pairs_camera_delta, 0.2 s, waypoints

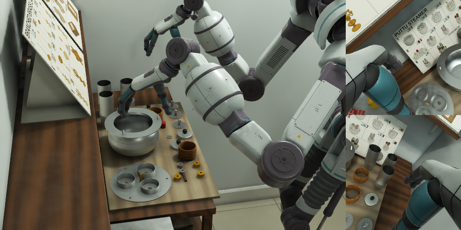R -31 -267 2191, -1 85 52, -100 0 -2, 119, tips 21 -14 152, 30 130 154, 6 130 155. L -87 -14 1706, -1 85 52, 100 0 2, 119, tips 21 13 152, 30 -130 154, 6 -130 154. Base. Camera 1174, 1 -85 -52

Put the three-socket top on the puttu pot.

R: position x=+0 y=+0 z=+0 rotation rx=+0.0 ry=+0.0 rz=-0.1 | L: position x=+0 y=+0 z=+0 rotation rx=+0.1 ry=+0.0 rz=+0.0 | base forward=-11 left=+33 turn_left=-1.7
